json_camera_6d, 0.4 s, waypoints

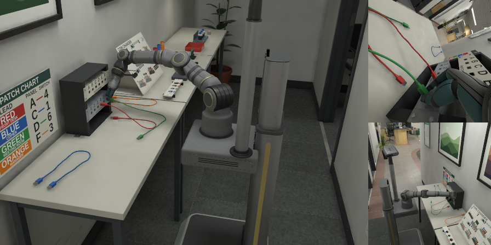R -364 -119 1817, -35 81 47, -21 42 -88, 3, tips 13 30 105, 13 52 106, 6 38 53. Base. Camera 797, 2 -90 -44
{"arm": {"position": [-0.364, -0.119, 1.817], "rotation": [0.912, 0.410, -0.023, -0.212, 0.423, -0.881], "gripper": 0.003, "thumb": [0.013, 0.030, 0.105], "index": [0.013, 0.052, 0.106], "middle": [0.006, 0.038, 0.053]}, "base": [0.000, 0.000, 0.000]}

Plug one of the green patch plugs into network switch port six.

{"arm": {"position": [-0.368, -0.120, 1.817], "rotation": [0.912, 0.411, -0.023, -0.212, 0.423, -0.881], "gripper": 0.000, "thumb": [0.013, 0.041, 0.101], "index": [0.015, 0.040, 0.102], "middle": [0.006, 0.038, 0.053]}, "base": [0.000, 0.000, 0.000]}
